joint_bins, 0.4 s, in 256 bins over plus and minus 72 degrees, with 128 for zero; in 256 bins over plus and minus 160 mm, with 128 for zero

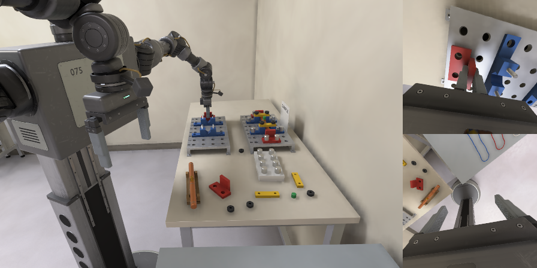R joints 118 27 -82 138 -84 32 -155, 352 -159 390, 0 0 -100, 0 -100 0, 110. L joints 66 105 -116 77 -43 16 -89, 106 784 74, 0 0 -100, 40 -91 0, 12. Torso joints 861. Camera 680 -471 611, -40 81 -43, 90 42 -6

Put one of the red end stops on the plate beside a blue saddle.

128 128 128 128 128 128 128 255 128 127 126 127 130 129 128 0 128
